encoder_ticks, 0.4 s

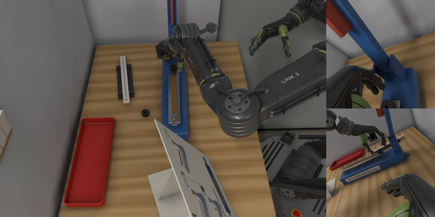R joints 2 15 -33 135 43 -68 54, 276 78 133, -34 81 -47, 94 34 -10, 96, tips 15 -12 123, 21 106 124, 4 106 125, -13 107 122, -28 104 102. L joints 58 63 -61 101 68 -56 15, 525 293 106, 0 -1 -100, -93 37 0, 54, tips 15 -12 125, 24 -82 125, 7 -81 125, -10 -41 66, -21 -39 59. Torso joints 433. Base. Camera 25 915 839, 42 -47 -78, -78 -63 -5
2066,2218,1670,3587,2538,1274,2659,96,15,-12,123,21,106,124,4,106,125,-13,107,122,-28,104,102,2705,2768,1355,3202,2817,1410,2218,54,15,-12,125,24,-82,125,7,-81,125,-10,-41,66,-21,-39,59,433,0,0,2048

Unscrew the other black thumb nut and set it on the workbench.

2066,2218,1670,3586,2538,1275,2658,96,15,-12,123,21,106,124,4,106,125,-13,107,122,-28,104,102,2701,2768,1354,3203,2815,1414,2219,53,15,-13,125,24,-81,125,7,-80,125,-10,-41,65,-21,-39,59,433,0,0,2048
